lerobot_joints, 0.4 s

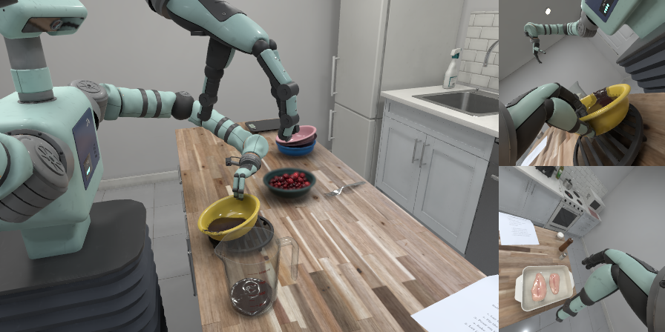R joints 32 133 -2 104 -111 109 -153, 337 -459 468, 0 0 -100, 67 -74 0, 81, tips 13 -10 103, 18 89 104, 3 90 105. L joints 69 46 -85 77 -37 75 56, 415 49 84, -29 -50 -82, 29 77 -57, 7, tips 6 -14 107, 17 -31 91, 4 -35 93. Torso joints 334. Camera 271 -773 561, 20 89 -41, 97 -23 -4
{"right_j1.pos": 32.1, "right_j2.pos": 132.5, "right_j3.pos": -2.3, "right_j4.pos": 104.2, "right_j5.pos": -110.7, "right_j6.pos": 109.0, "right_j7.pos": -152.9, "right_grip.pos": 100, "right_thumb_x.pos": 12.6, "right_thumb_y.pos": -10.3, "right_thumb_z.pos": 103.3, "right_index_x.pos": 17.8, "right_index_y.pos": 89.0, "right_index_z.pos": 104.3, "right_middle_x.pos": 3.4, "right_middle_y.pos": 89.6, "right_middle_z.pos": 105.3, "left_j1.pos": 69.4, "left_j2.pos": 45.5, "left_j3.pos": -84.7, "left_j4.pos": 76.8, "left_j5.pos": -37.0, "left_j6.pos": 75.4, "left_j7.pos": 55.9, "left_grip.pos": 8, "left_thumb_x.pos": 5.8, "left_thumb_y.pos": -13.8, "left_thumb_z.pos": 106.8, "left_index_x.pos": 16.7, "left_index_y.pos": -31.0, "left_index_z.pos": 90.7, "left_middle_x.pos": 4.3, "left_middle_y.pos": -34.8, "left_middle_z.pos": 92.5, "t1.pos": 334.1}

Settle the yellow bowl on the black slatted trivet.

{"right_j1.pos": 32.2, "right_j2.pos": 132.5, "right_j3.pos": -2.5, "right_j4.pos": 104.2, "right_j5.pos": -110.7, "right_j6.pos": 109.0, "right_j7.pos": -152.9, "right_grip.pos": 100, "right_thumb_x.pos": 12.6, "right_thumb_y.pos": -10.3, "right_thumb_z.pos": 103.3, "right_index_x.pos": 17.8, "right_index_y.pos": 89.0, "right_index_z.pos": 104.3, "right_middle_x.pos": 3.4, "right_middle_y.pos": 89.6, "right_middle_z.pos": 105.3, "left_j1.pos": 69.2, "left_j2.pos": 45.5, "left_j3.pos": -84.6, "left_j4.pos": 76.6, "left_j5.pos": -36.9, "left_j6.pos": 75.7, "left_j7.pos": 55.5, "left_grip.pos": 0, "left_thumb_x.pos": 10.1, "left_thumb_y.pos": -38.3, "left_thumb_z.pos": 103.6, "left_index_x.pos": 16.4, "left_index_y.pos": -22.4, "left_index_z.pos": 81.8, "left_middle_x.pos": 5.2, "left_middle_y.pos": -27.8, "left_middle_z.pos": 85.2, "t1.pos": 334.2}
